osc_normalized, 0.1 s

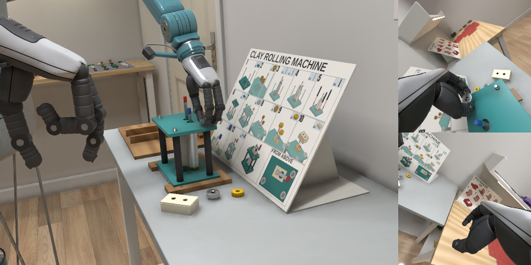R 448 -303 262, 0 0 -100, 97 26 0, 24, tips 15 19 125, 15 74 125, 6 43 74. L 493 217 151, 0 0 -100, -71 70 0, 20, tips 15 -30 123, 24 -64 125, 7 -65 125. Base. Camera 668 -664 393, -20 93 -29, 98 19 -8

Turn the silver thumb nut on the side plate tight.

[0.000, 0.000, 0.000, 0.000, 0.000, 0.000, 0.48, 0.000, 0.000, 0.000, 0.000, 0.000, 0.000, 0.000, 0.000, 0.000, 0.003, 0.001, -0.001, -0.002, 0.000, -0.127, 0.90, 0.000, 0.000, 0.000, 0.000, 0.000, 0.000, 0.000, 0.000, 0.000, 0.000, 0.000, 0.000]
